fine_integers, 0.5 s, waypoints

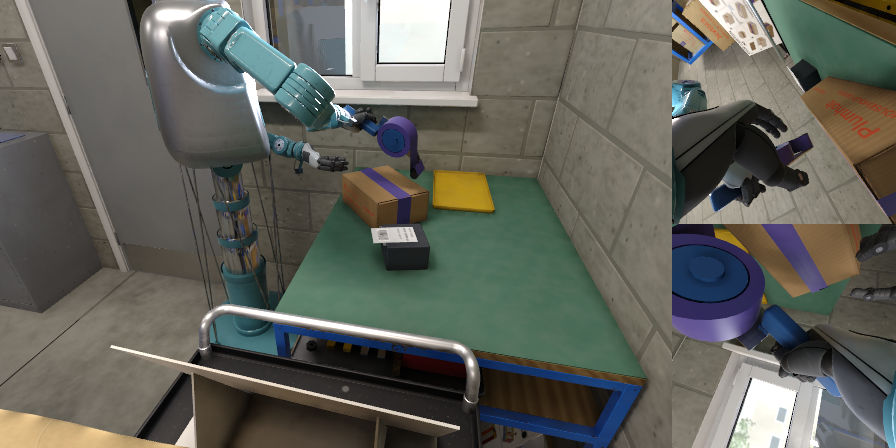R 441 -208 1159, 89 18 43, 30 47 -83, 0, tips 43 75 99, 20 38 99, 3 36 68. L 352 -179 986, 93 -36 -11, 35 93 -7, 70, tips 15 -5 124, 21 -89 125, 4 -89 125. Base. Camera -134 -1227 1409, 35 80 -49, 91 -41 -3
44142,-20849,115911,-7330,9123,-8486,0,4311,7465,9923,2034,3780,9877,311,3638,6813,35240,-17864,98610,2473,16693,-3329,6965,1513,-463,12407,2130,-8916,12532,369,-8939,12510,0,0,0

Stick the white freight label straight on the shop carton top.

36273,-30890,109208,-13760,7237,-7378,0,3867,8756,8698,1934,2977,9221,188,4087,6323,35215,-17844,98627,2465,16689,-3327,6959,1493,-469,12410,2125,-8922,12528,407,-8918,12522,-1,-6,1
